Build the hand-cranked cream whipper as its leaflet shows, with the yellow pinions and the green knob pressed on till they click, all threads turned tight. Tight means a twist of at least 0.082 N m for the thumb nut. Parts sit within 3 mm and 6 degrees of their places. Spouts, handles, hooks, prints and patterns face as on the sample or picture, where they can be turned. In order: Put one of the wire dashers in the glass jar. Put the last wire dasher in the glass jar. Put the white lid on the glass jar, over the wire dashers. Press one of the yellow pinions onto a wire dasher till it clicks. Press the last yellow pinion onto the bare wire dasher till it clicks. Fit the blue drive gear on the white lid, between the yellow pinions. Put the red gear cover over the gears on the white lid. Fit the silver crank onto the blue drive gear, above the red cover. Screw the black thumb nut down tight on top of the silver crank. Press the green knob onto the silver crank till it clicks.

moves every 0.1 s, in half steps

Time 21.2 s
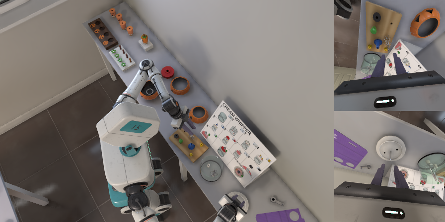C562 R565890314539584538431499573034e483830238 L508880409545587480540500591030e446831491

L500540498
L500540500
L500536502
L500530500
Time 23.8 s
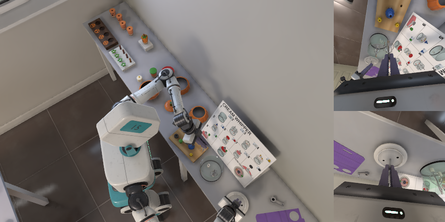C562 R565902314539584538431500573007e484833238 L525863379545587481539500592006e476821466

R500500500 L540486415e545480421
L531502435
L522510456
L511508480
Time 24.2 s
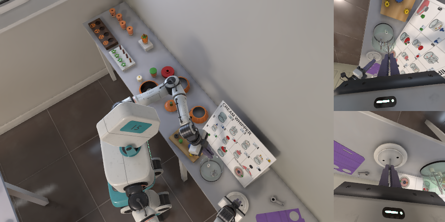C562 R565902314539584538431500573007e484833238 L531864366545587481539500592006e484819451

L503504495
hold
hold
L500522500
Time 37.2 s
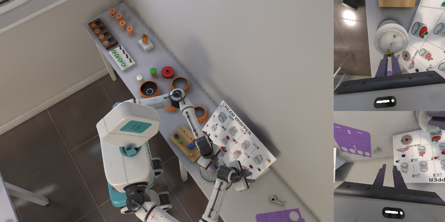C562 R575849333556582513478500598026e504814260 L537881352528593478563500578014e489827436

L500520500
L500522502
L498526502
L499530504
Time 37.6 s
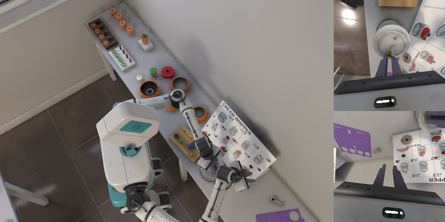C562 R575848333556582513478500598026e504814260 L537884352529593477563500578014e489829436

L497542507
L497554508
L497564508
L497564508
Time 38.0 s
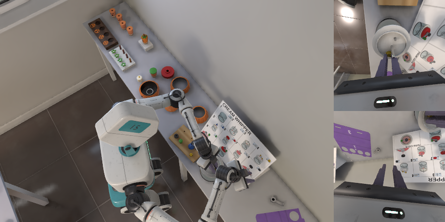C562 R574848333556582513478500598026e504814260 L537884352531592475563499578014e489830438

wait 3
L495566509
L495568511
hold
L495568511
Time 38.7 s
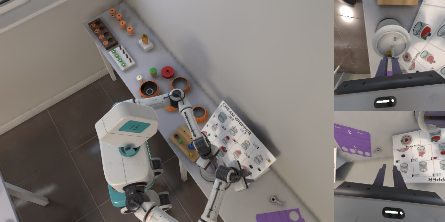C562 R574848333556582513478500598026e504814260 L537885352532591475563499578014e489831438

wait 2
L495556509
L497542507
L499524504e503498490
L498506502e505490489
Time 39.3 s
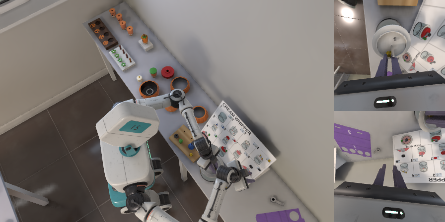C562 R575849333556582513478500598026e504814260 L537885352530592476563500578014e489830437

L498496500e501490492
L500490500
L500488500
hold
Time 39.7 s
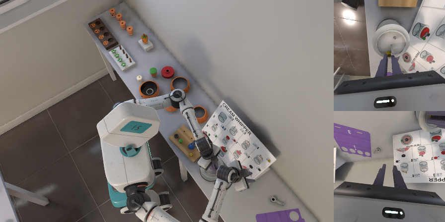C562 R575848333556582513478500598026e504814260 L537883352529593477563500578014e489828436

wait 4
L498502500
hold
hold
hold
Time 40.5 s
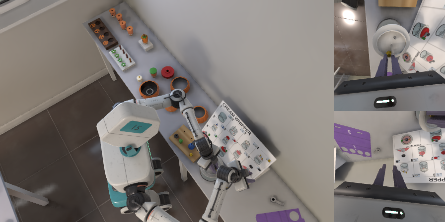C562 R575849333556582513478500598026e504814260 L537883352529593477563499578014e489828436

L500508502
L500512502500500500510
hold
L498504500
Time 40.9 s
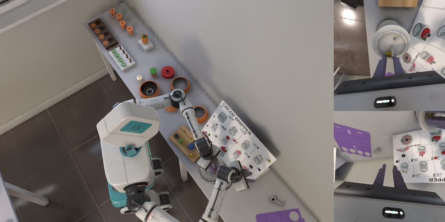C562 R575849333556582513478500598026e504814260 L537885352529593477563500578024e489829437

hold
hold
hold
L500480500
L500460500
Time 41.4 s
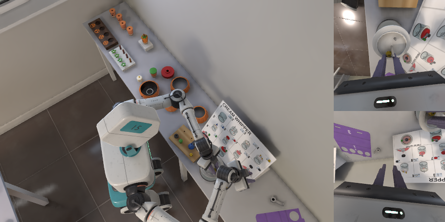C562 R575849333556582513478500598026e504814260 L536885352529593477563500578024e489828436

L499440504500498500500
L495432509500498500508
L489448522500496500500
L477474538500492500500
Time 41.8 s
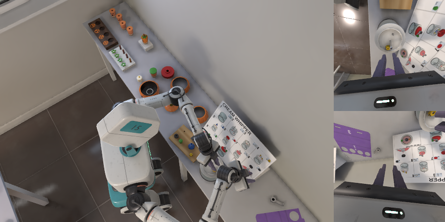C562 R575849333556582513478500598026e504814260 L535871354529593478561499579030e489822438

L461498550498488498500e484496557
L442518557498484498500e478502570
L436538558500484498500
L437550554500484498500
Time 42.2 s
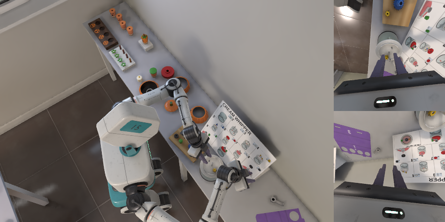C562 R575848333556582513478500598026e504814260 L524874366534592480552499585032e484823452

L443562551498486500500
L446568548498486500500
L448568546500486500500
L452560543500488498500
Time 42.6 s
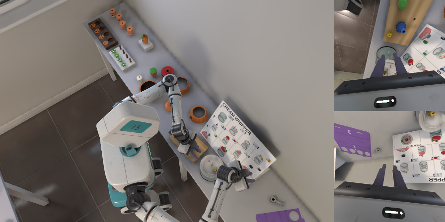C562 R575849333556582513478500598026e504814260 L512888377537591483543500590032e478831463

L462546534500490498500
L475532524
L488516512500498500500
hold
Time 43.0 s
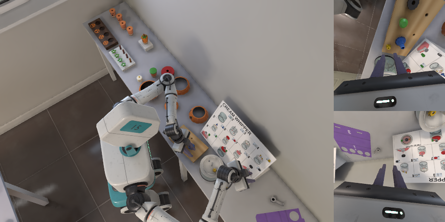C562 R575849333556582513478500598026e504814260 L506895382539591484538500592032e474836468

hold
L500500500
L500502500
L500512500
L502524500
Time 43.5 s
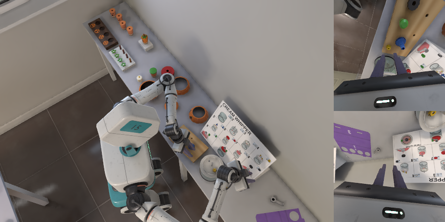C562 R575849333556582513478500598026e504814260 L506896382539591484538500592032e474836468

L502534500e500510498
L500538502e498514498
L500534502
L500526500
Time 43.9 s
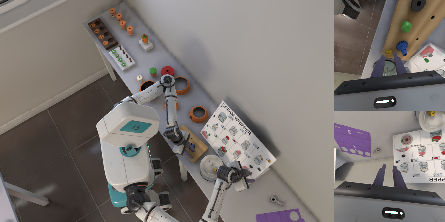C562 R575849333556582513478500598026e504814260 L506904382539591484538500592032e474840468

L500512500
hold
L500500500
L500500500500500500468
hold
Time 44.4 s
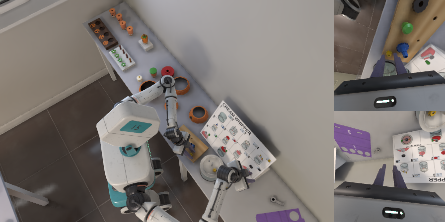C562 R575849333556582513478500598026e504814260 L506905382539591484538500592032e474841468

hold
hold
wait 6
L502500500
hold
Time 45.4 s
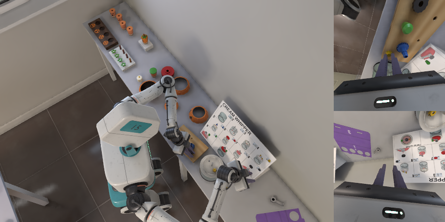C562 R575849333556582513478500598026e504814260 L506905382539591484538500592014e474841468

hold
hold
L500478498
L505454495500502500500
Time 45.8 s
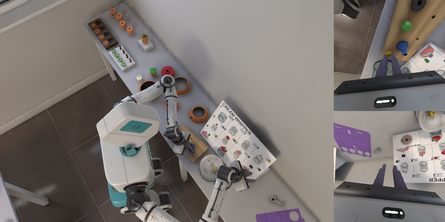C562 R575849333556582513478500598026e504814260 L506902382539591484538500592014e474840468

L522434485500512500500
L543422476500522500500
L554416468500524500500
L557420461500524500500
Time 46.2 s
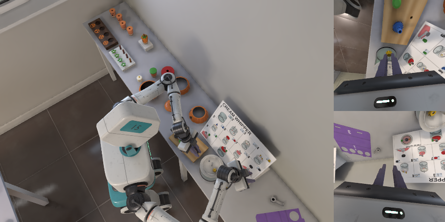C562 R575849333556582513478500598026e504814260 L516885376536591478552500585014e477831465

L566440452500526500500
L571462447500524500500
L560486455500518498500e524492456
L542502468500514498500e516500469
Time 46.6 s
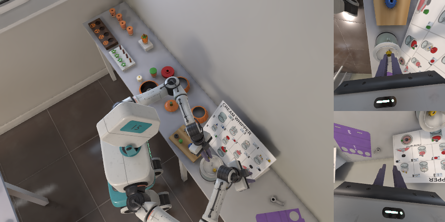C562 R575849333556582513478500598026e504813260 L528878367531591473564500577014e483826455

L520508485e506500487
Le500502500
hold
hold
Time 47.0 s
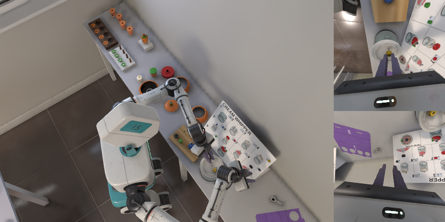C562 R575849333556582513478500598026e504814260 L531879365531591472567500574014e483827454

L500500500
hold
L500506500
L500514502
L500520502
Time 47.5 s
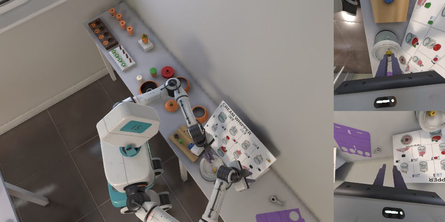C562 R575849333556582513478500598026e504814260 L531880365531591472567500575014e483828454

L502520502
L500522500
L498526502
L499530504
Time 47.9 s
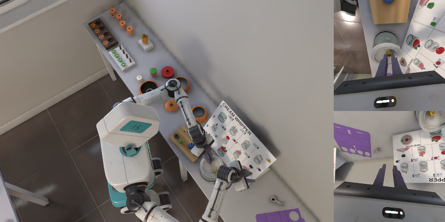C562 R575849333556582513478500598026e504814260 L531884365531591472567500575014e483830454

L497542505
L495554507
L493566507
L493570509
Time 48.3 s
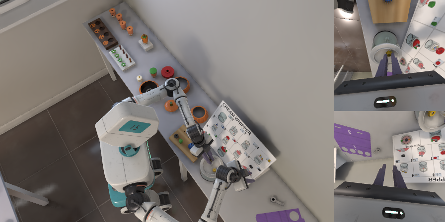C562 R574848333556582513478500598026e504814260 L531884365535589470567499574014e482831456

hold
L491570509
hold
L491568509508500511500
hold
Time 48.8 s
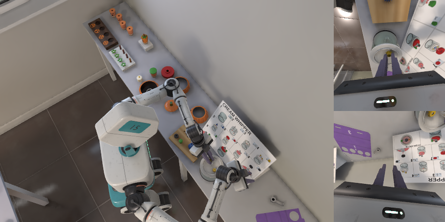C562 R574848333556582513478500598026e504814260 L531885365536588469567499574014e482832457

L493562507
L495550507
L495534505
L496516503
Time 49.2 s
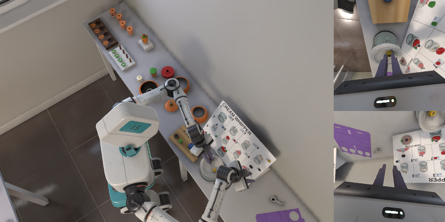C562 R575849333556582513478500598026e504814260 L531885365534589470567499574014e482832456

L498502500
L498492500
L498488498
hold
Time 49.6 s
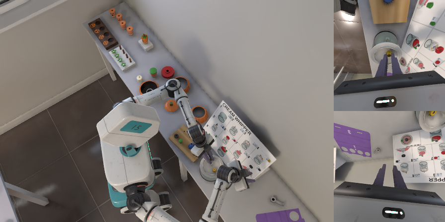C562 R575848333556582513478500598026e504814260 L531883365532591472567500574014e483830454

hold
hold
L500506500
R500502500 L500512500500500502510
L500510500500500502509e500496502
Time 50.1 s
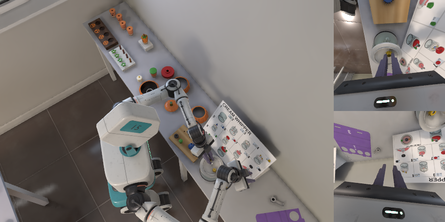C562 R575848333556582513478500598026e504814260 L531884365532591472567500574014e483831454

hold
hold
hold
hold
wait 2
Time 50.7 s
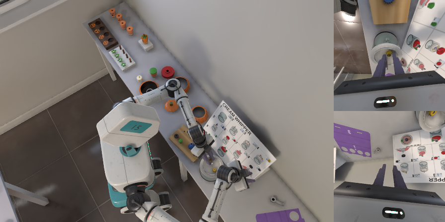C562 R575849333556582513478500598026e504814260 L531885365531591472567500574023e483830454

L500478500
R498502502500500500512 L500454500
R486508514500498500500 L500438502
R472518528500494500500 L497436508500496500531
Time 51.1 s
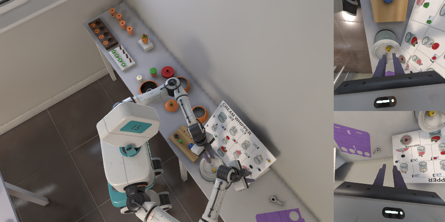C562 R575849333556582513478500598026e504814260 L531878365531591472567500574023e483826454

R454528547500490500500 L487460536500488500500
R438536563500488502500 L477490568500478498500
R432538572498486502500 L473508591498472498500
R431540571498484502500 L470514601498470498500e448504574
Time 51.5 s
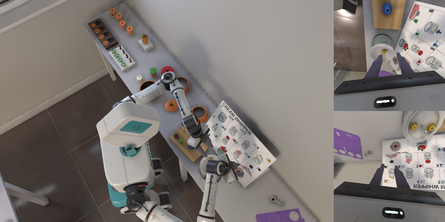C562 R562856347554582518469500595038e506816264 L527871378536590476555500583054e477824464

R431540569500484502500 L468518604500468500500e442502573
R431540571500486502500e519500536 L466518602500468500500
R431540571500486502500 L466518602500468498500
R431540571500484502500 L466518604500468498500
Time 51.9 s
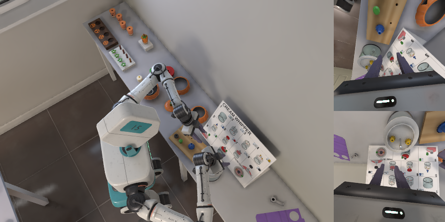C562 R549864360552583522460500592038e511816272 L520874398541590484536500593054e463825480

R429542569500484502500 L466518604500468500500
R429542567498486502500 L466516604502470500500
R429544565498486502500e521508562 L464516604502470500500
R429544565500484502500e517510562 L466514604500468498500
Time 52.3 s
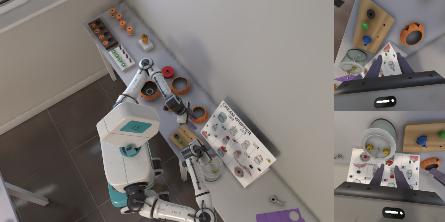C562 R531875377547584528449500586038e516819285 L512879424546589495510500599054e444828492

R428544563500484502500e514516571 L466516602500468498500
R428546563498486502500e513518575 L464516604502468500500
R430544563498486502500 L464516604502468500500
R434542558500486502500 L464516604502468498500
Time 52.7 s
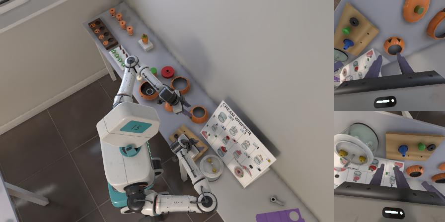C562 R517883389543584532441500581038e518822302 L505882444547588505489500599054e422830498

R448532544500490502500 L464516604502468498500
R464522529500492502500 L462516602500468500500
R482510515 L464516602500468500500
L464516604502468498500
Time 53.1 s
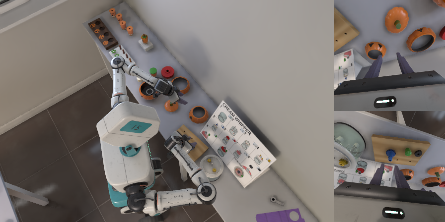C562 R507890398540585535435500576038e518826311 L496886470545588518462500593054e402830497

L463516604502468498500
L460516603502468500500
L463516604504468499500
Re500500502 L464516604504468497500e458500486
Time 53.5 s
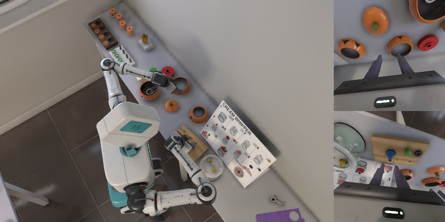C562 R507890398540585535435499576038e518826310 L488889493540587530441500581054e389828494

L463516604502470498500
L462516602502470498500
L462516602504468497500
L462514602504468497500
